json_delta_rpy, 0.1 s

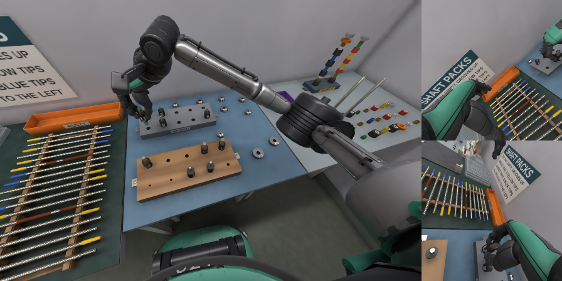R 494 114 128, 1 0 -100, 47 88 1, 15, tips 15 32 124, 24 63 125, 6 62 124, -10 41 57, -22 41 52. L 408 386 246, 0 0 -100, -100 0 0, 96, tips 15 12 123, 21 -106 124, 4 -106 125, -13 -107 122, -28 -104 102. Camera 165 -15 420, 57 -14 -81, -18 -98 4

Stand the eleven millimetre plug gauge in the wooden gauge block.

{"right": {"position": {"x": -19.7, "y": -9.2, "z": -0.4}, "rotation": {"roll": 0.7, "pitch": 0.1, "yaw": 0.0}, "grip": 0.01}}
